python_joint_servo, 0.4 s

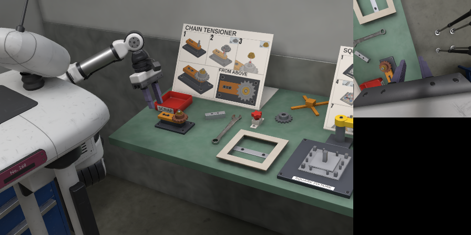R joints -78 101 65 109 56 100 44, 628 100 193, -3 -29 -96, -99 -10 6, 34. Torso joints 565. Base. Camera -322 -1034 1000, 58 63 -51, 68 -72 -12
arm.servo_j([-1.359, 1.758, 1.138, 1.894, 0.981, 1.754, 0.764])
arm.gripper.move(0.034)
torso.move(0.565)
base.move(0.000, 0.000, 0.000)

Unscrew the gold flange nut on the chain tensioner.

arm.servo_j([-1.129, 1.849, 1.340, 1.630, 1.150, 1.820, 1.666])
